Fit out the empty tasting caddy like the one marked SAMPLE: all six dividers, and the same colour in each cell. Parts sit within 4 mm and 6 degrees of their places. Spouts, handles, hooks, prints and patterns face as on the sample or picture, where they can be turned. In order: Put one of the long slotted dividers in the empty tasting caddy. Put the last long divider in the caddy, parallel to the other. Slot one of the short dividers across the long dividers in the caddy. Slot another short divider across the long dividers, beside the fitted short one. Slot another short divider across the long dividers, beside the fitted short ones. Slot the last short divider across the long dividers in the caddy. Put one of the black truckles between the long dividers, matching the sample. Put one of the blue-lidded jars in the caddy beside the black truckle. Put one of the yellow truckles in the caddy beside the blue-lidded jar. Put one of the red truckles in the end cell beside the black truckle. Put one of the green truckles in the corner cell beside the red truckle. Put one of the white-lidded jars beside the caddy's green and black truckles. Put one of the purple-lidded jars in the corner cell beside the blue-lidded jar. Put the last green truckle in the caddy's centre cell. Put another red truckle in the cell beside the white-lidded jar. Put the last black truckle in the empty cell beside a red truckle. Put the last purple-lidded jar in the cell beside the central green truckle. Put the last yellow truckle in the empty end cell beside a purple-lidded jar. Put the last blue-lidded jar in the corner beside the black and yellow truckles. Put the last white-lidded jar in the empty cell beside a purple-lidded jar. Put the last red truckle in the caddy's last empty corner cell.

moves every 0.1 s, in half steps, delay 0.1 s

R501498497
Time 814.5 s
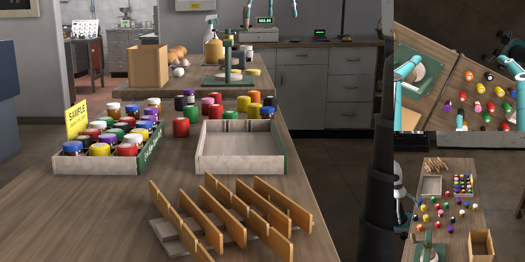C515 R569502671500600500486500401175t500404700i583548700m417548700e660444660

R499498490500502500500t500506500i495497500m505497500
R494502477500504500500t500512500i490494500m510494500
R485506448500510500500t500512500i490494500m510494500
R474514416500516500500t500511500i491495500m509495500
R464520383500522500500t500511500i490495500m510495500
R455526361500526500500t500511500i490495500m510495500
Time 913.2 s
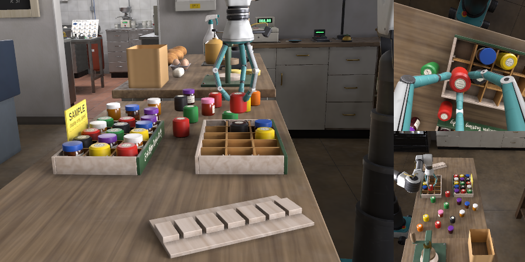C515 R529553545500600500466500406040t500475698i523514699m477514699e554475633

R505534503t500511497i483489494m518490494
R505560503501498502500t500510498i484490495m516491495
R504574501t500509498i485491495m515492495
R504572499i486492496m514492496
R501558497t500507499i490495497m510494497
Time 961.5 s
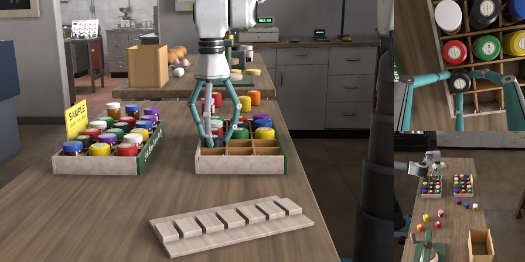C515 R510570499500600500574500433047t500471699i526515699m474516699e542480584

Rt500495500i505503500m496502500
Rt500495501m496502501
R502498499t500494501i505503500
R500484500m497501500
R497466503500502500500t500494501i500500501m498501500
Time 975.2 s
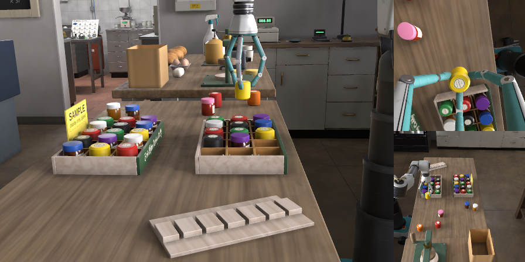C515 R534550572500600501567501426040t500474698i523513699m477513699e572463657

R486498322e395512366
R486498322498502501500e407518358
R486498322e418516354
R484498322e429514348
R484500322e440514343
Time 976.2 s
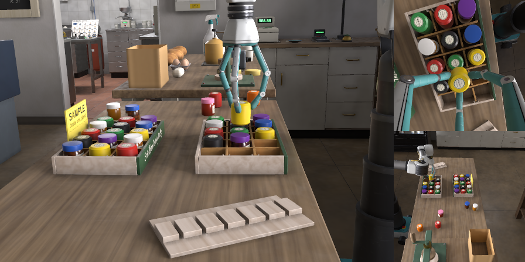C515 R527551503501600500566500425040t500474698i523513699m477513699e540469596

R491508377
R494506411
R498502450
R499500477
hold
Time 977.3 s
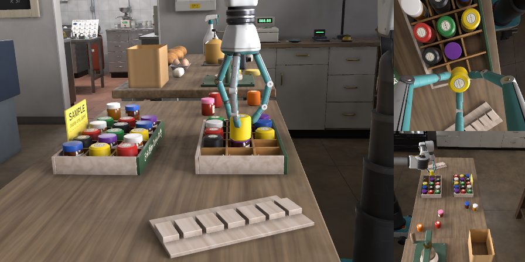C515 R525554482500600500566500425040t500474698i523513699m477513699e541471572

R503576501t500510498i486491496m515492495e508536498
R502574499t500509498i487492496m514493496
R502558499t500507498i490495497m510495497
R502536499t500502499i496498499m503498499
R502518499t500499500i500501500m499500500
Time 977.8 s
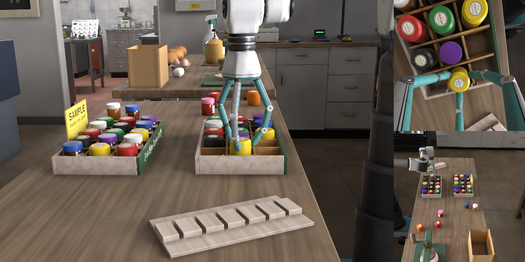C515 R525568482500600499566500425041t500473699i523513699m477514699e542478572

Rt500499500i501500500m499500500
R502502499t500499500i501501500m499501500
Rt500498500i502501500m498501500
Rt500497500i503502500m496502500
Rt500497500
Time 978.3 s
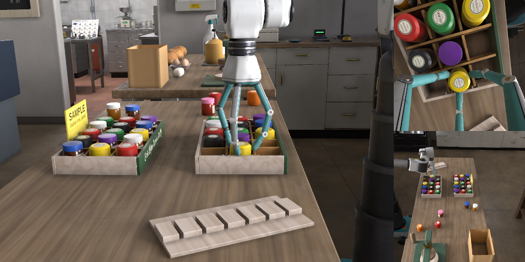C515 R525569482499600499566500425046t500469699i526515699m475514699e543479572

Rt500499500m496502501
Rm496502501
hold
R502490499
R501476497
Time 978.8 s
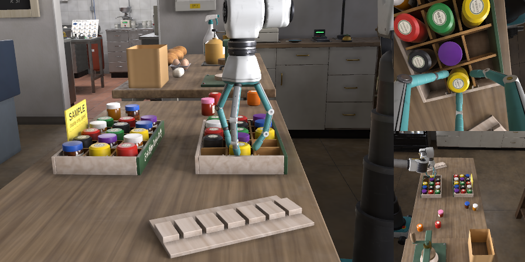C515 R525569482499600499566500425051t500468699i528516699m473515699e543479572

R498452507500506500500
R491426524500518500500t500499500i501501500m501500500
R477418558500540500500t500497501i503502500m499501500
R458432598499566498500
R444454630501588497500e496478621
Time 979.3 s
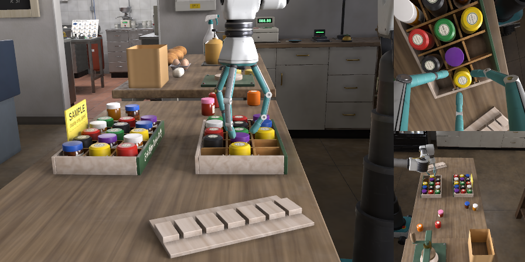C515 R523558487499600499556500417056t500466699i530517699m470517700e541475576

R436476651501602497500t500499500
R432488659501608497500
R431494662499610498500
R431498662500610500500
R430498664502612499500
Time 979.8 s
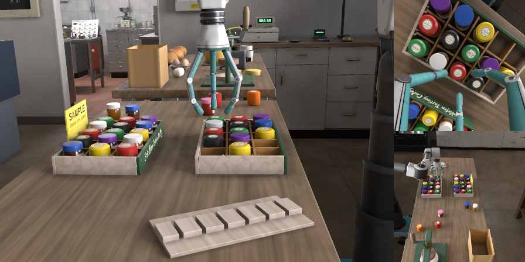C515 R510554517500600499490499401058t500464700i531518699m469518700e542473601

R432498663502612499500e536502608
R431498662502612499500e537498599
R431498662502612499500e538496591
R429498662500612500500e538498582
R429498662500612500500e536498572
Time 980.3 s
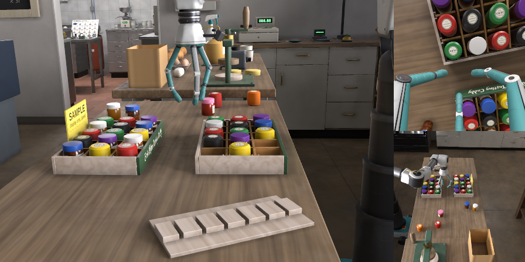C515 R495554550500600499423500436058t500464700i531518699m469518700e549474623

R429498662500612500500
R433498655502606499500
R439498642502598499500
R450498617502580499500
R465498587503560501500
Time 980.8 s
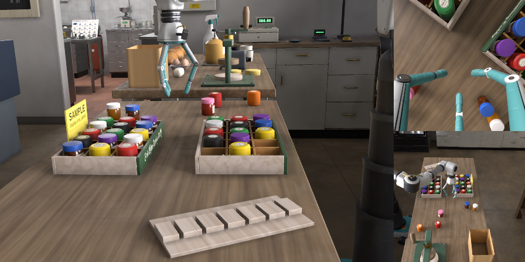C515 R482555581500600499400500503058t500464700i531518699m469518700e555474635

R480498553503538501500
R490496527
hold
hold
hold
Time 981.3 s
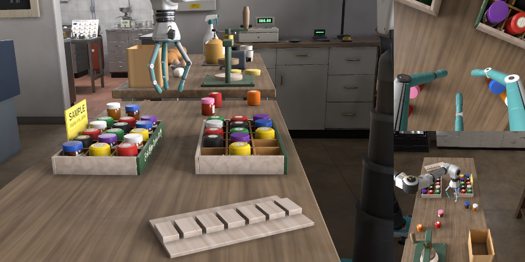C515 R478555590500600500403500525058t500464700i531518699m469518700e557474637

R503498497500500500500
hold
B504500500
B516501500
B532503500
B545504500
B550505499
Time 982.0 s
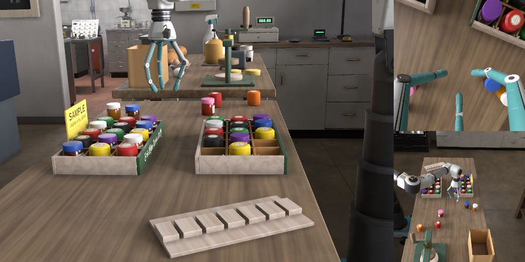C515 R472554591500600500403500525058t500464700i531518699m469518700e550474638

B549505499
B540504500
B524502500
hold
hold
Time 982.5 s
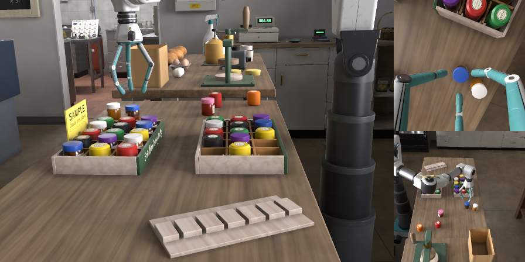C515 R448555592501600500403501525058t500464700i531518699m469518700e528474639

hold
hold
hold
hold
hold
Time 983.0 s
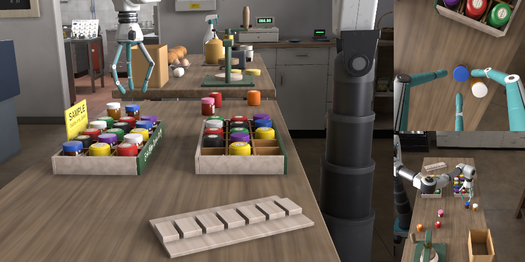C515 R449555593500600500403500525058t500464700i531518699m469518700e528474639

hold
hold
R499512498
R497530499
R494554500
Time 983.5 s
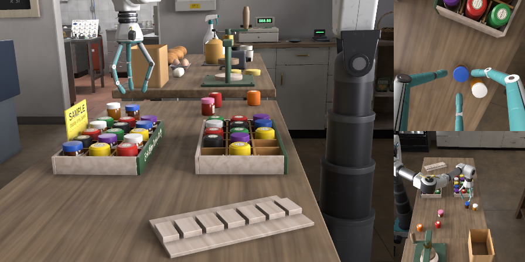C515 R449555592500600500403500525058t500464700i531518699m469518700e528474639

R492570501
R494572500
R498562501t500503500i498499500m503499500
R500540500501500502500t500505500i496498500m504498500
R502522499t500505500m504498500
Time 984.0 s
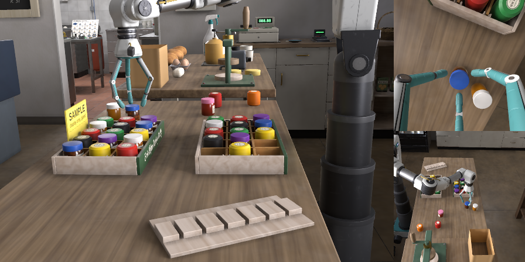C515 R447567593501600500403501525058t500465700i531518699m469518700e528480636

R501508497t500505500i496498500m504497500
Rt500505500i496498500m504497500
Rt500505500i496498500m504497500
Rt500505500i496498500m505498500
Rt500500499i497498501m501500500
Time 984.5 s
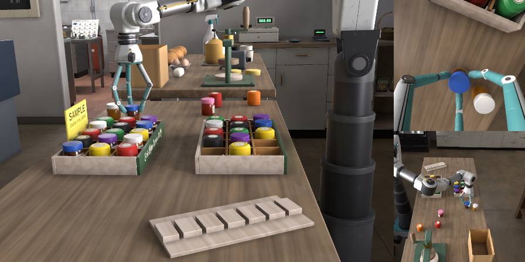C515 R447571593500600500403500525043t500473700i524514699m475514700e528482635

Rt500504499i496497499m505497499
Rt500512496i486492495m515490495
Rt500521494i477487491m524485491
R503490497t500522493i475486490m527484489
R503474497i475485491m526484490
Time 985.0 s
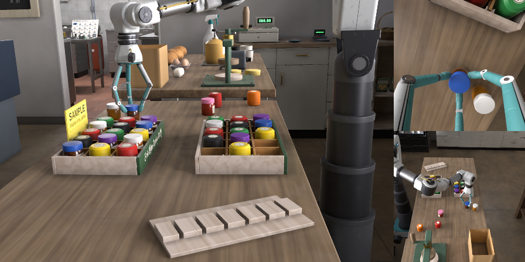C515 R447571593500600500403500525039t500475699i522513699m477513699e528482635

R506442492500496500500t500520494e497472509
R511406482500488500500e497454516
R524388456500468500500e494446515
R544396422500440500500e492452507
R564422388502412499500e487464494
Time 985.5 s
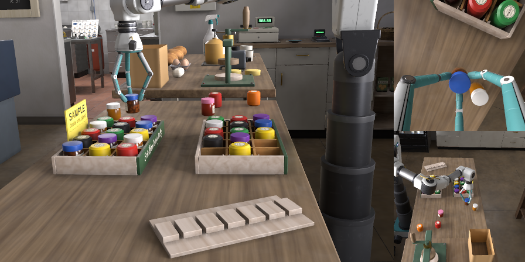C515 R449559591500600500402500519039t500475698i522514699m477513699e528476638

R578452365502394499500
R584478352502384499500
R587490349500380500500
R589496347499378498500
R591496346499376498500e467496437
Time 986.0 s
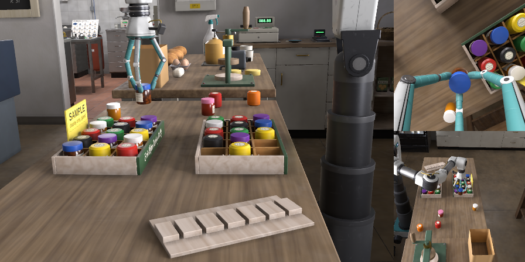C515 R462550566499600500412499452039t500475698i522514699m477513699e524472634

R590498344499376498500
R588498345500376500500
R589498347500378500500
R589500347500378500500
R589500347499378498500e468492397
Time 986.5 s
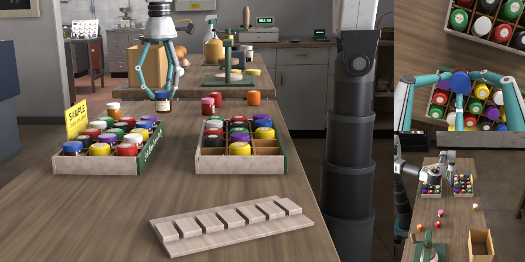C515 R480550536500600500478500403039t500475698i522514699m477513699e517472619

R589502347499376498500
R589502347500376500500
R589504347498376501500
R584506352498382501500
R578508365498392501500
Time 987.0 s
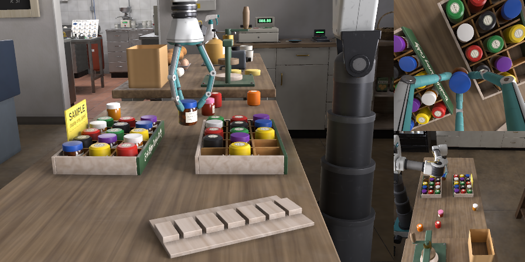C515 R497550505500600500558500419038t500475698i522514699m477513699e512470596

R564508388500412500500
R548508417500434500500
R531506448500458500500
R518502473
R509500489498490501500
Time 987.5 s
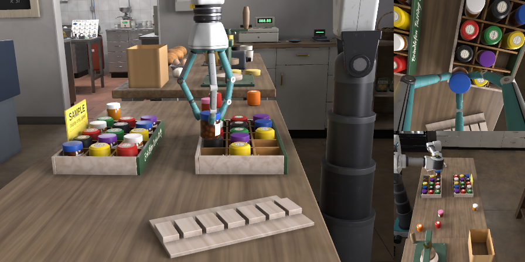C515 R508552484500600500593500464038t500475698i522514699m477513699e512471576

hold
Rt500519495i475484490m527485490
hold
hold
R500514500502500499500t500516496i478487492m522487492
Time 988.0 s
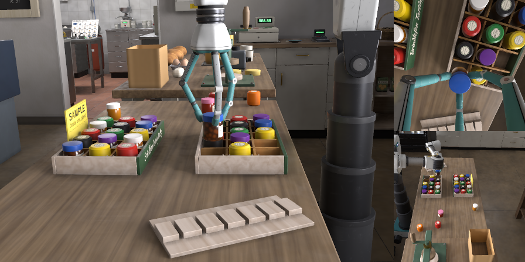C515 R509553483500600499595500468039t500475698i522513699m477513699e512471575

R500534500t500514497i481488493m519488493
R500562500t500512497i483490494m517489494
R500580500t500511498i485491495m516490495
R500576500501500502500t500511498m515491495e509534495
R502560499t500508499i489494497m511494497
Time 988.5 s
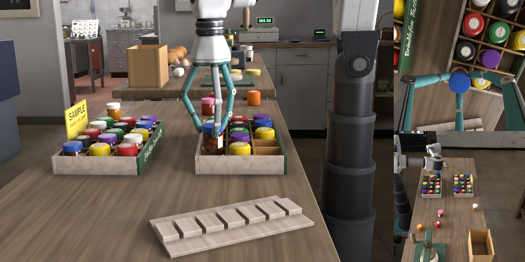C515 R509561483501600500595499468039t500474699i523513699m477513699e513475574

R502536499t500503499i496498499m504498499
R502518499t500500499i501500500m500501500
Rt500499499i501501500m499501500
Rt500498500i501501500m499501500
R502500499t500498500i502501500m498501500
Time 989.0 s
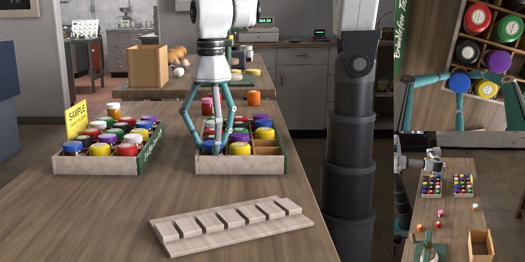C515 R509569483500600500595500468043t500473699i524514699m476514699e514479573

Rt500497500i503502500m497501500
Ri502501500
Rt500498500
R502496499m498501500
R502484499
R499466503
R490446516500506500500i501500500
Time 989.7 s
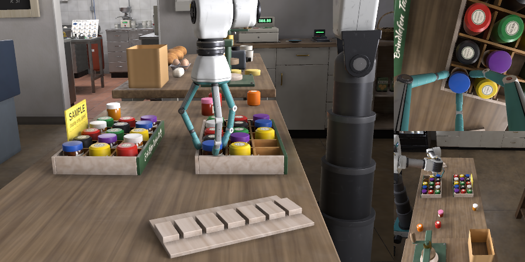C515 R509569483500600500595500468050t500469699i527516699m472516699e514479573

R478432535500516500500t500496500i503502500m498502500
R455440569500530500500i504502500m497502500
R434454602500542500500
R419474625500552500500
R410486637500558500500t500499500
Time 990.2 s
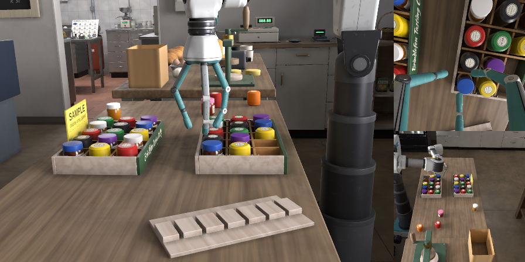C515 R503558492500600500590500456057t500465699i530517699m470518699e512473583

R408494642502560499500e510486619
R408496644502560499500
R406496642502560499500
R408498642500560500500
R408498642500560500500
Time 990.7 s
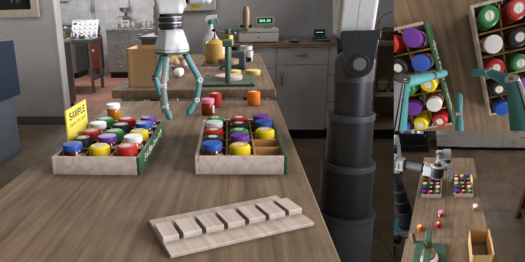C515 R484557520500600500566500425058t500464699i531518699m469518699e514471606

R408500642500560500500
R408500642500558500500
R408500642501558502500
R408500642503560501500e521492552
R406502642503560501500e518492541
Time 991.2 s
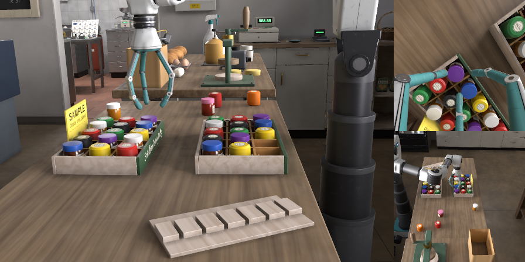C515 R466557549501600499530499405058t500464699i531518699m469518699e519471623

R406502642503560501500e514492531
R406504642500560500500
R408504642501560502500
R409508639501558502500
R415512633501556502500
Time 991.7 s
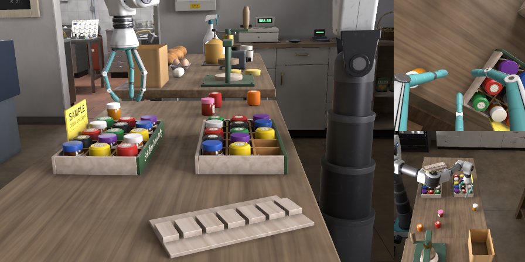C515 R446558577501600499489500401058t500464699i531518699m469518699e521470629

R424514620503550501500
R440510593503540501500
R460508564503528501500
R478504535
hold
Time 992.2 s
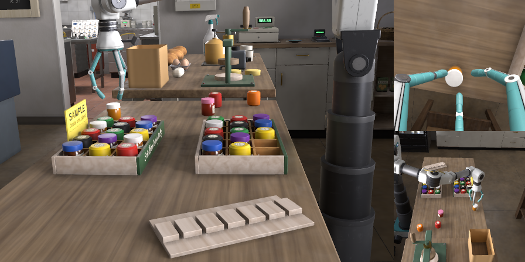C515 R432561600501600500458500409058t500464699i531518699m469518699e520472624

hold
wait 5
R503496497
hold
hold
R505512496
